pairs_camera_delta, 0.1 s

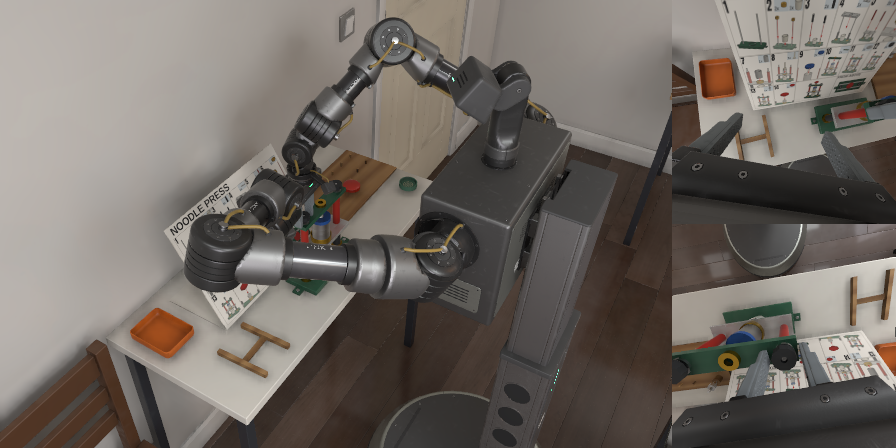R -79 -18 1681, 1 75 66, -46 58 -67, 42. L -173 69 1550, -27 40 87, 82 -39 43, 110. Base. Camera 1322, -1 -75 -66

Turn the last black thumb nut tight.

R: position x=+0 y=-1 z=-1 rotation rx=+0.1 ry=+8.3 rz=+7.2 grip=-23 | L: position x=+0 y=+0 z=+0 rotation rx=-0.1 ry=+0.0 rz=+0.0 | base forward=+0 left=+0 turn_left=+0.0
